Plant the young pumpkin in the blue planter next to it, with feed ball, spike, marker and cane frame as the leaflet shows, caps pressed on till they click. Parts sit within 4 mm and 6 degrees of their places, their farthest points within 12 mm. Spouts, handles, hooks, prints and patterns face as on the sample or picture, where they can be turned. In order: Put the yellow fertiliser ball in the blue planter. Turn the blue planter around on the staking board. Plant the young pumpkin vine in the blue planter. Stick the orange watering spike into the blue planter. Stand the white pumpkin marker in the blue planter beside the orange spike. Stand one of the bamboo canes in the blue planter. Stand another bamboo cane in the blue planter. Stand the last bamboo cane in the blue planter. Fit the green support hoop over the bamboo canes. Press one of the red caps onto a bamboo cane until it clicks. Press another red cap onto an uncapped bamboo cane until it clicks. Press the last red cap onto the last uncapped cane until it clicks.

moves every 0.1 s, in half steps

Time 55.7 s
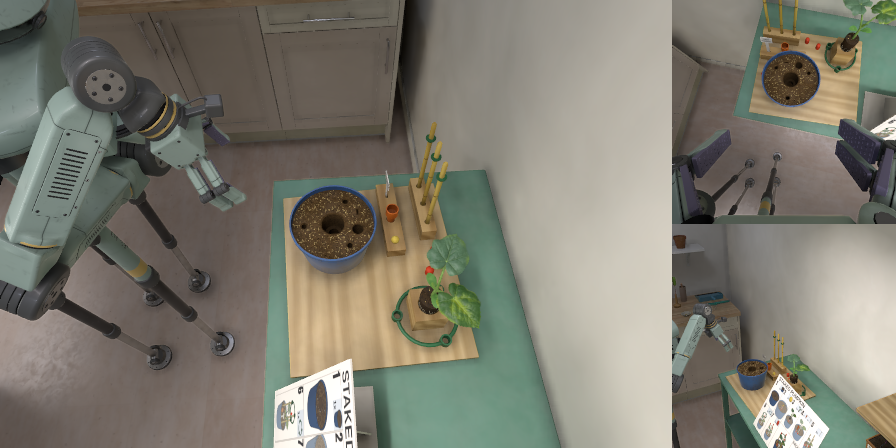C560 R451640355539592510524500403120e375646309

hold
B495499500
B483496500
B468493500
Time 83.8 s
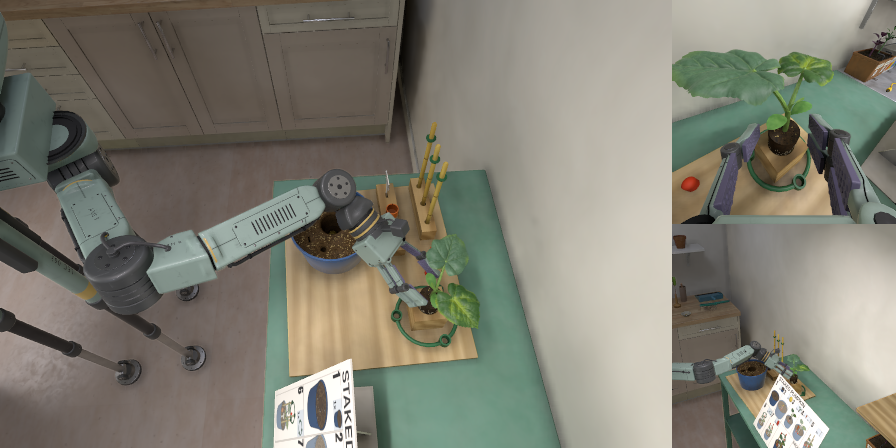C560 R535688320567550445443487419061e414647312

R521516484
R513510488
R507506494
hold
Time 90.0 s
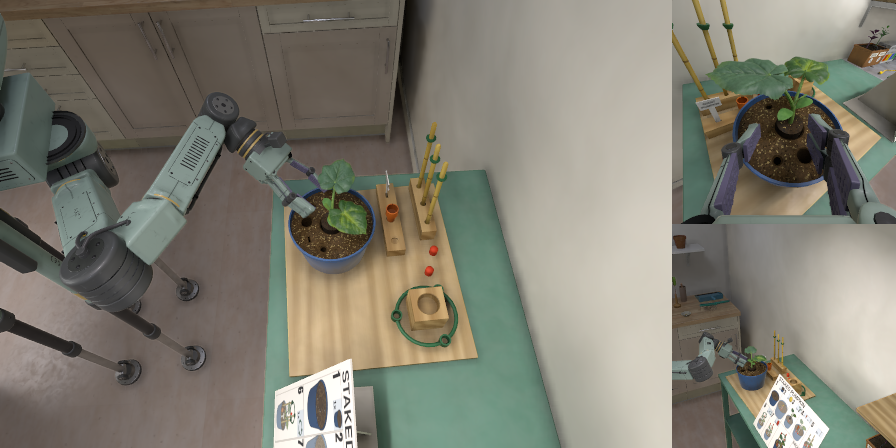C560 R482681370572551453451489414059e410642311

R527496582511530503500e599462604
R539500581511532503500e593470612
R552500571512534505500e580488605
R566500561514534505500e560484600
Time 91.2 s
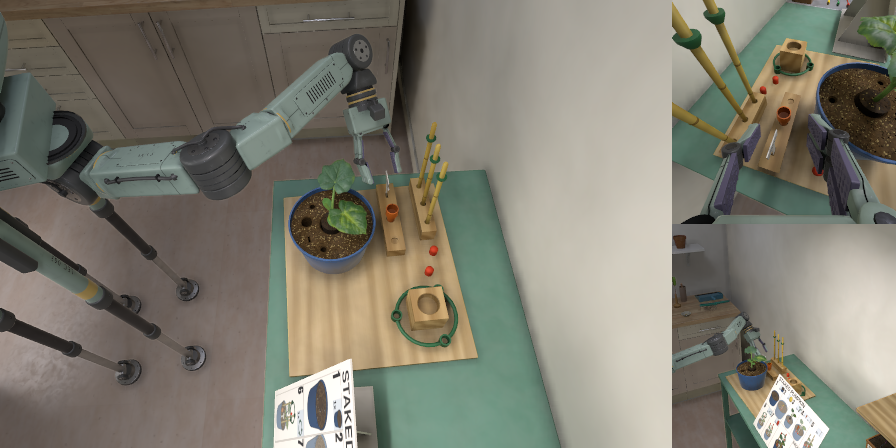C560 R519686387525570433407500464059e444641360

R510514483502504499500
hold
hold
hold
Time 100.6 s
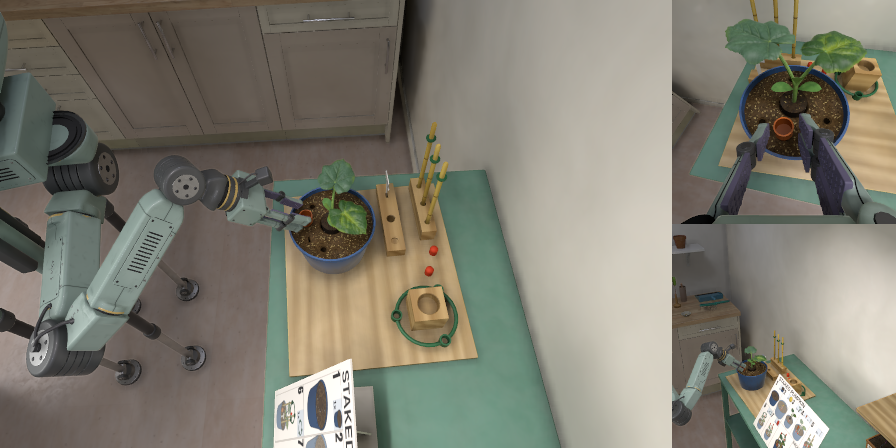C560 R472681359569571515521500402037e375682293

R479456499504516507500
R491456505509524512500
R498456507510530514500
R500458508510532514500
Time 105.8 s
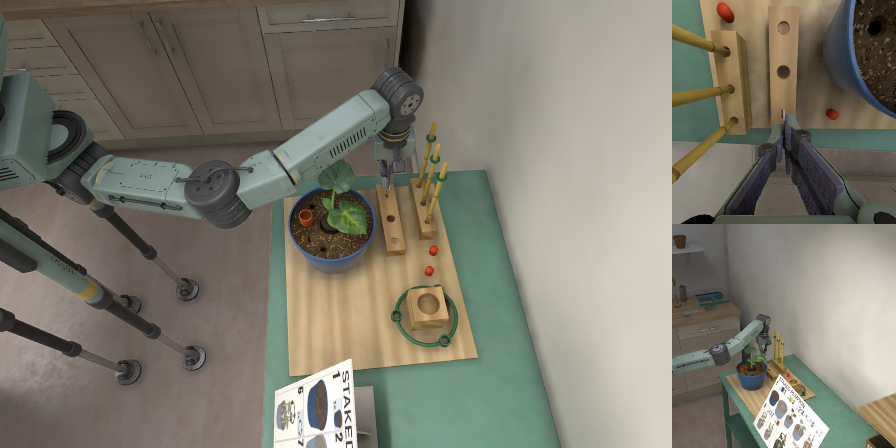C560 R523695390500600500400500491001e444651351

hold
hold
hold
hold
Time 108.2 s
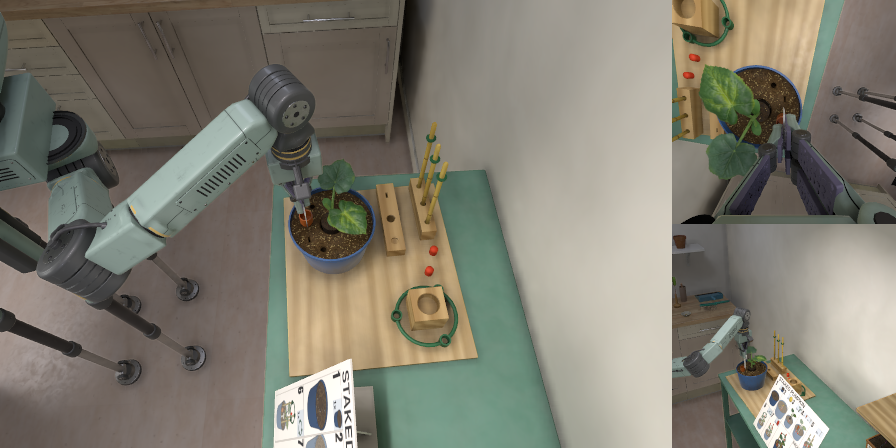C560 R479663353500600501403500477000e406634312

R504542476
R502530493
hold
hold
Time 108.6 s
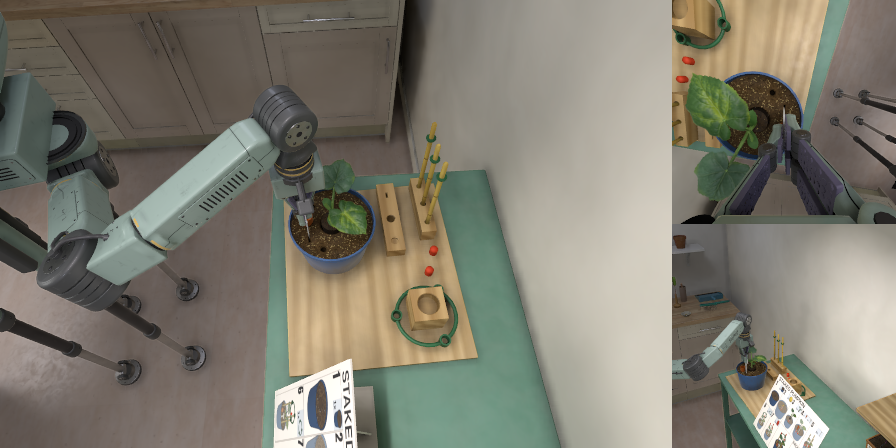C560 R479668351500600501403500476000e405637309

hold
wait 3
R500508500
R500516500
R500518500
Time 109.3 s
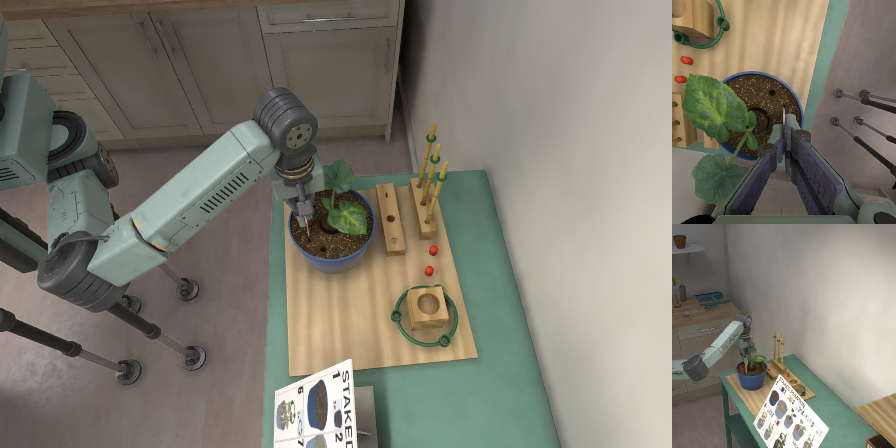C560 R479670351500600501403500476000e405638309

R500512500
R500508500
hold
hold
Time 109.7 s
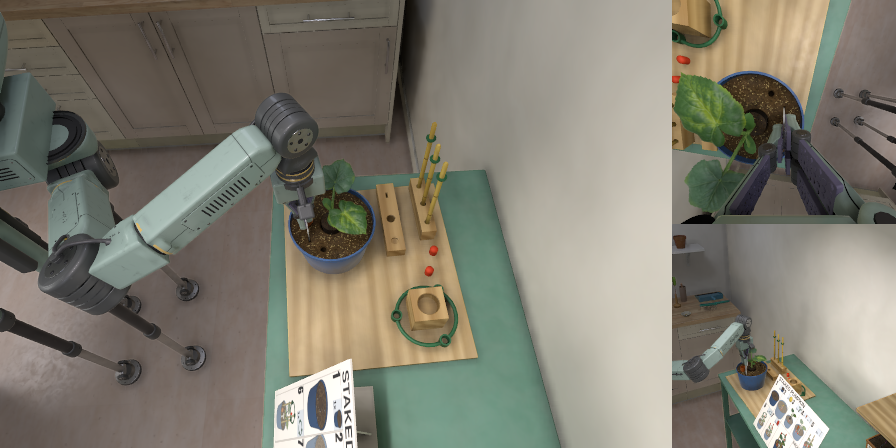C560 R479671351500600501403500477000e405639309

hold
R500514500
R500528500
R500532500
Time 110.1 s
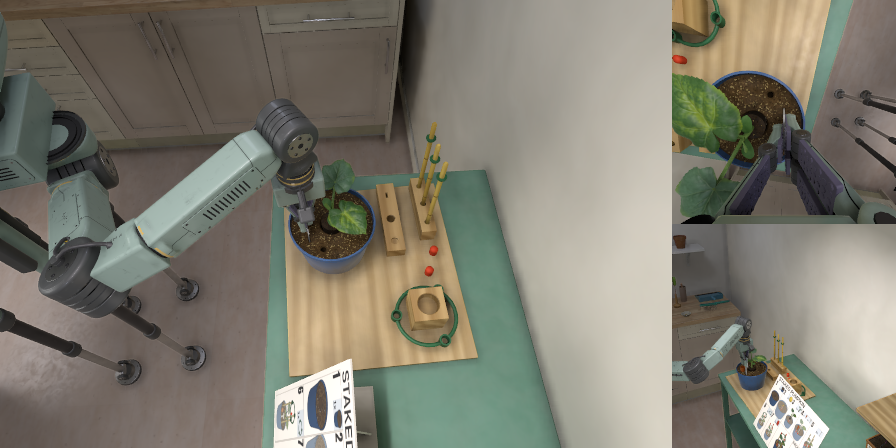C560 R479675351500600500403500477000e404640308

R500526500501502502500
R501516502
R501506502500500500500
hold
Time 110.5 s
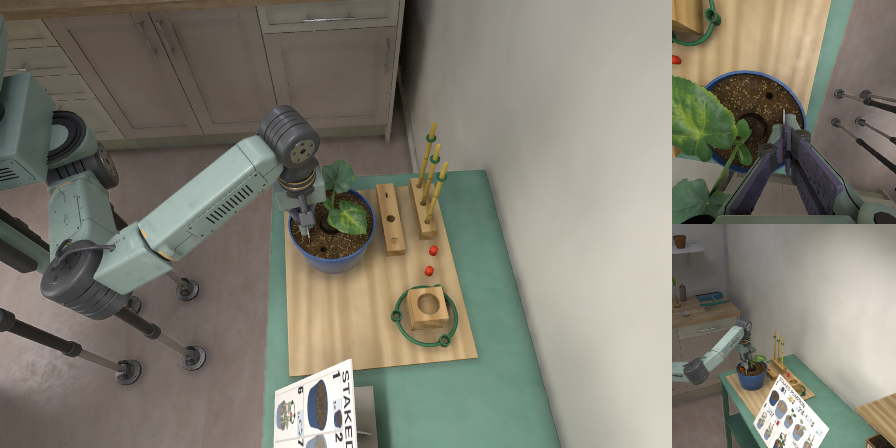C560 R479677351500600500403500477000e404641307

hold
R500502500500500500512
hold
hold
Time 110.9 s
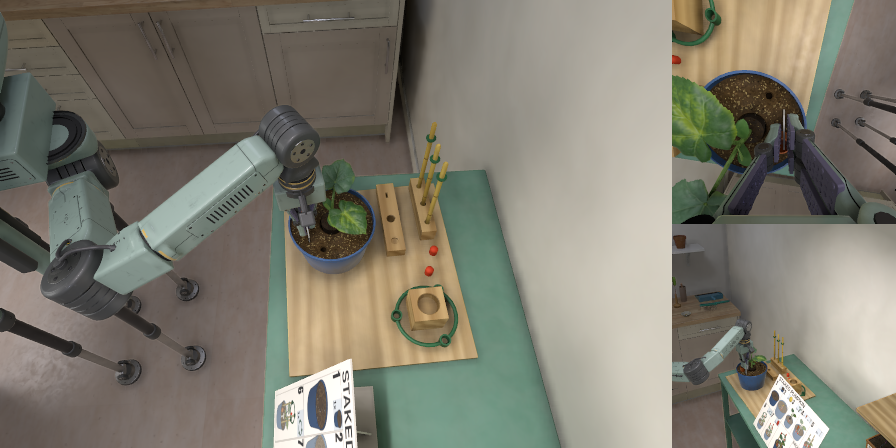C560 R479678351499600500403499477011e404641307

hold
hold
hold
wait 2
R500480500500500500508
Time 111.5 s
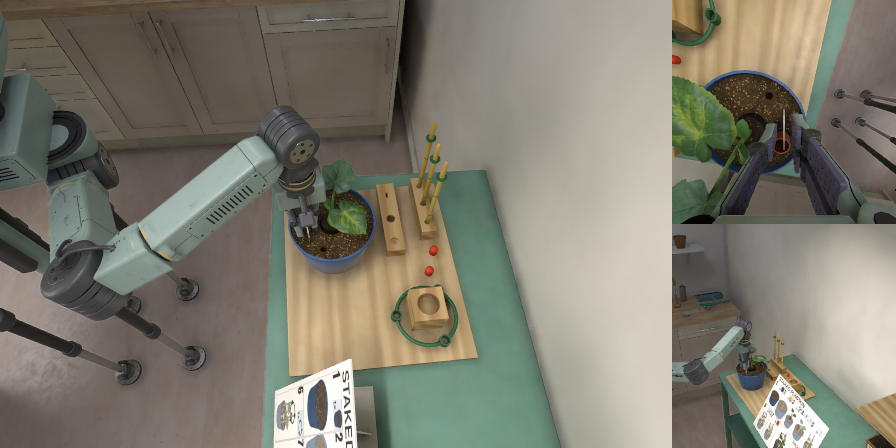C560 R479678351500600500403500477018e404641307

R500460500
R501454502497494497500
R502456501494488493500
R504462501491482488500
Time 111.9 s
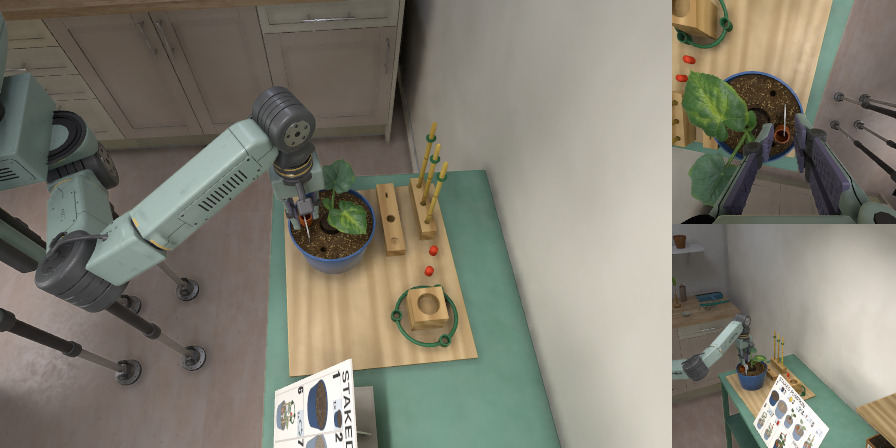C560 R479668352502600498404501473026e404637309

R509468502487476483500
R516470506485474481500
R526472512485474481500
R541470520485474483500
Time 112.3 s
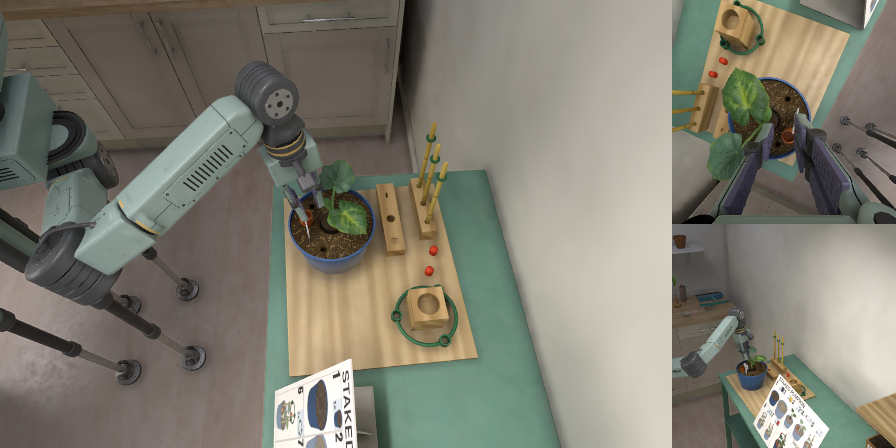C560 R483662353516598489411510455026e403633311

R554468523485474483500
R566468528486472481500
R569470531486472481500
R571468530485474481500
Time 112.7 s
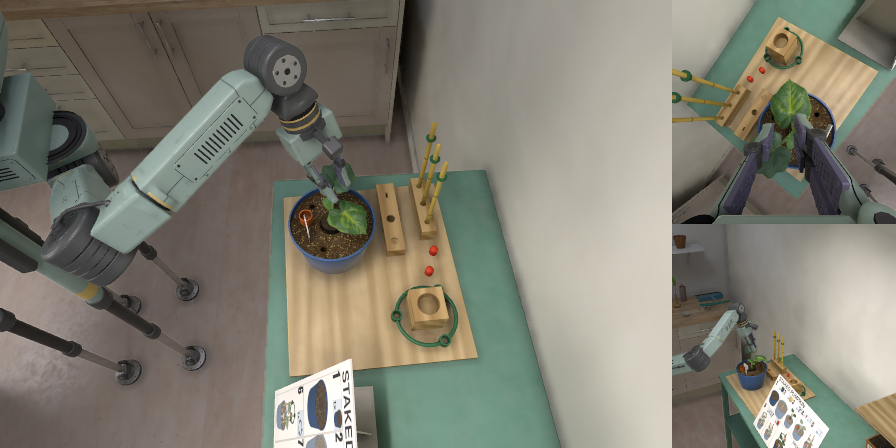C560 R496655359532593484425515436026e410629317

R571468530485474481500
R568472529486474481500e534508524
R563476526486474481500e535526515
R555482520486472481500e527524509
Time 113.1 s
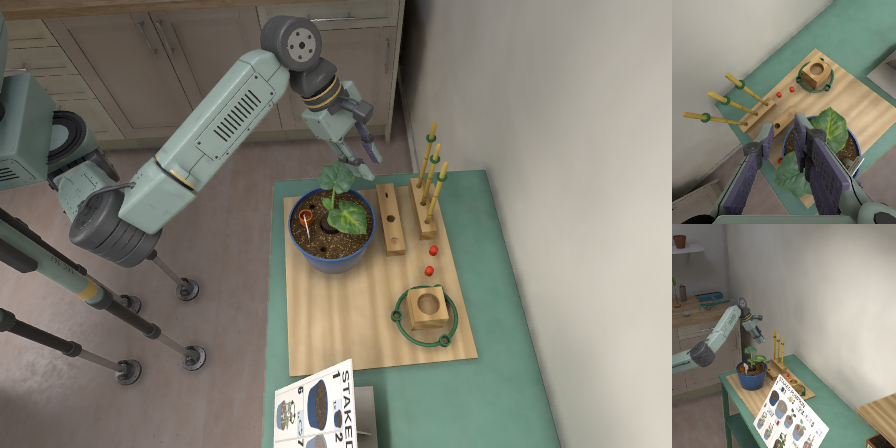C560 R511648365547586482441516421026e418630323

R550488517484472479500e515518502
R541492514486474479500e511526495
R536496511486474481500e511538489
R531500508486474481500e504534484
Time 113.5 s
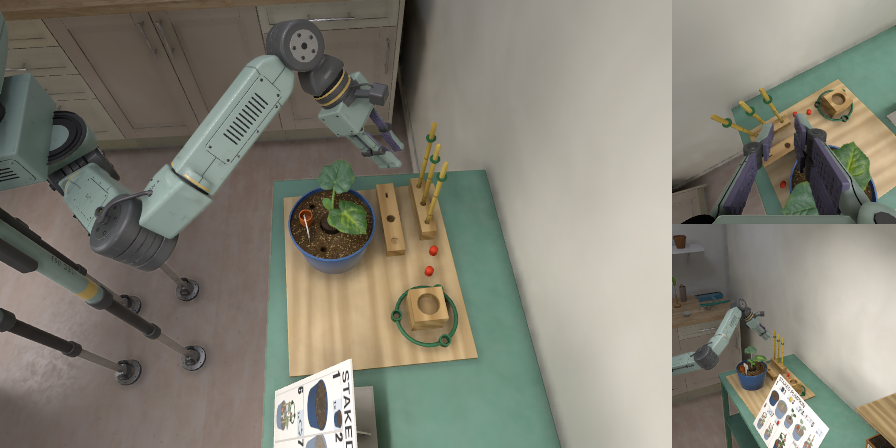C560 R520646368562577484460513409026e421636323

R526504505485474481500e494526479
R521506502485474481500
R521506502486474481500
R521508502487474483500
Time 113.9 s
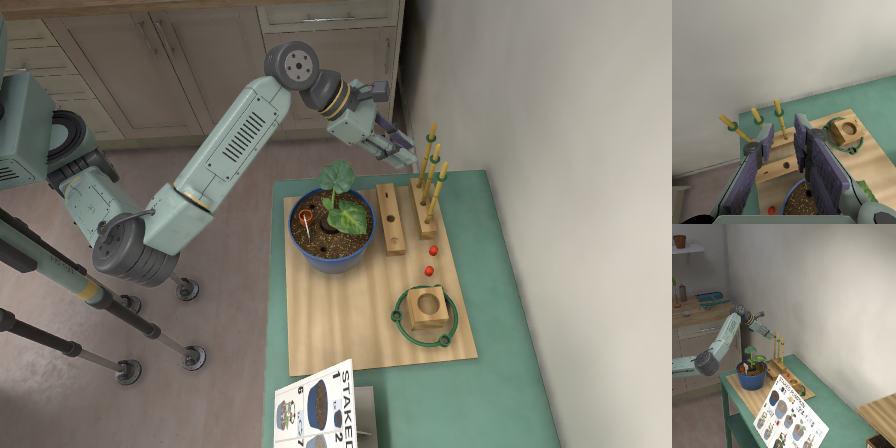C560 R526647369575565489481506402026e419642318

R519508503488476485500
R517508502491482488500
R516510500494488491500
R511508501
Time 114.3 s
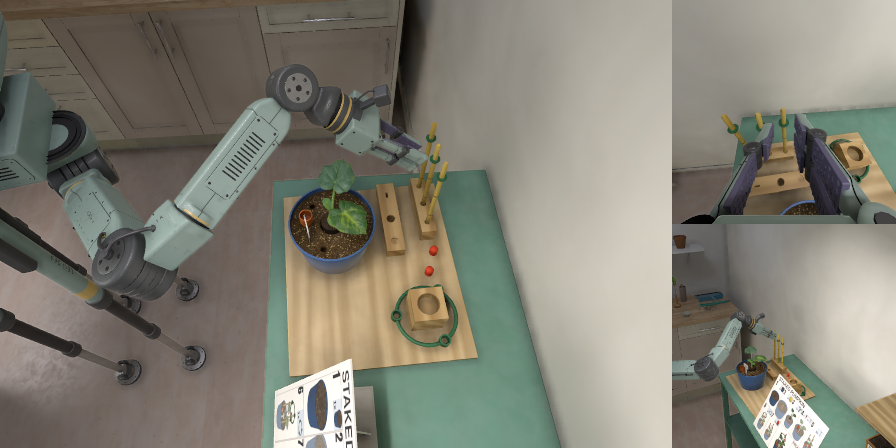C560 R530649370582558496495500400026e418646315

R504502501499498498500
hold
hold
hold
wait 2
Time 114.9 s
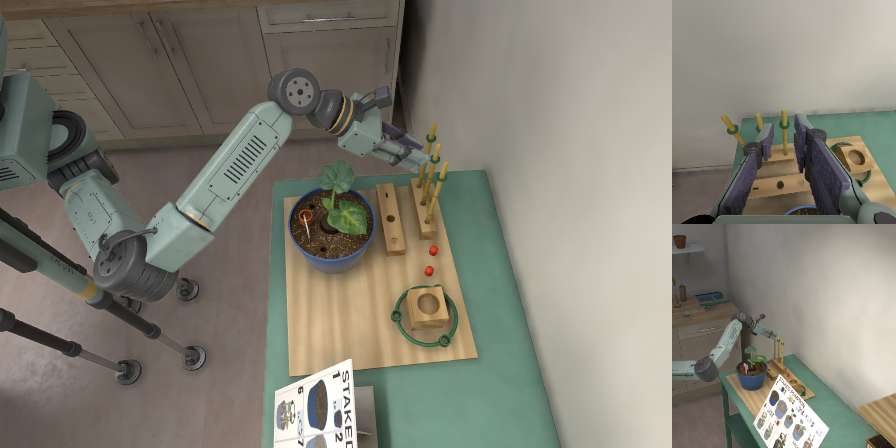C560 R530649370582557496496500400026e418647315

R515510500
R531520498
R543530499
R545532498
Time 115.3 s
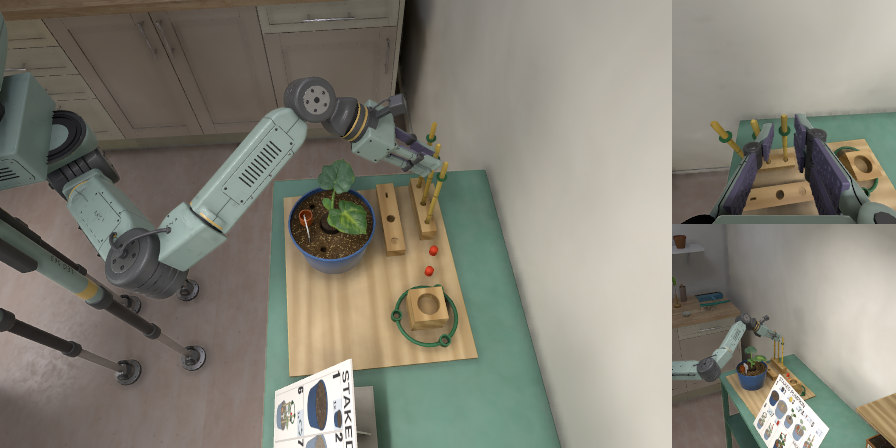C560 R537654369582557496496500400026e421649317

R541528499
R534524497
R525516499502500499500
R518514499
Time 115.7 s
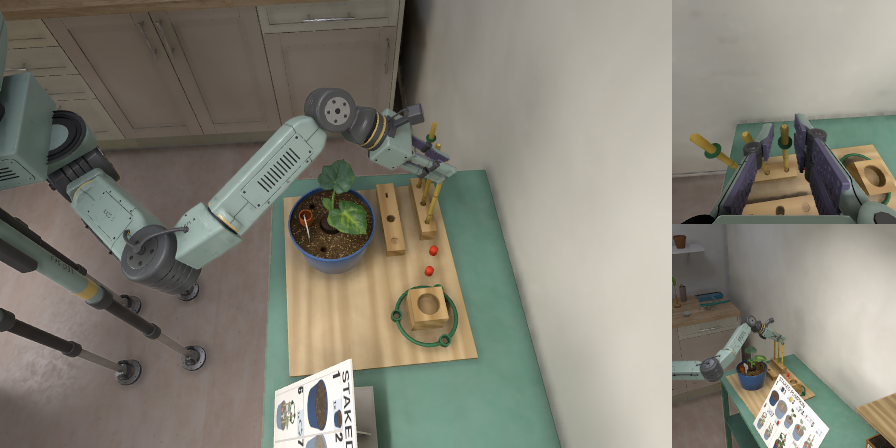C560 R544659369582557497496501400026e425652320

R510508499500500500500
hold
hold
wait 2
R500500500500500500474
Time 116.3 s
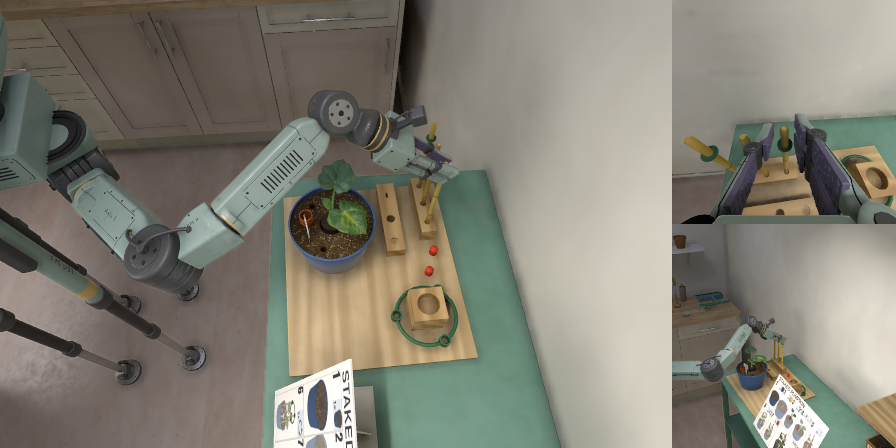C560 R545659369582557497496500400026e425652320

hold
hold
hold
hold
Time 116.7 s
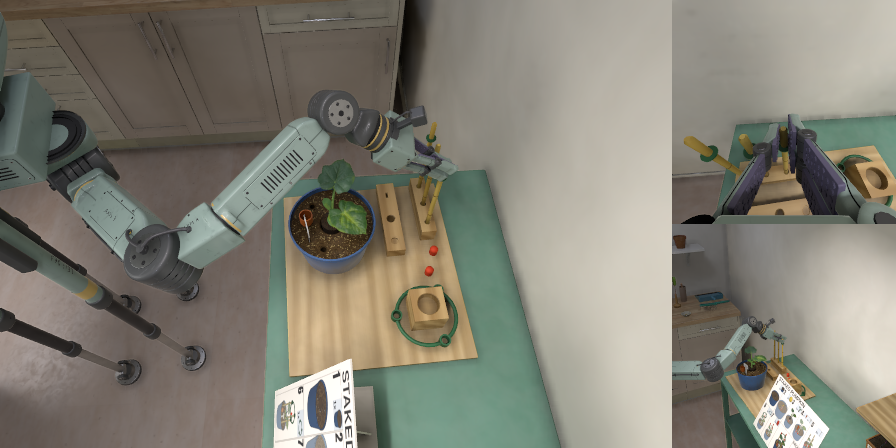C560 R545659369582557497496500400009e425652320

hold
hold
hold
hold
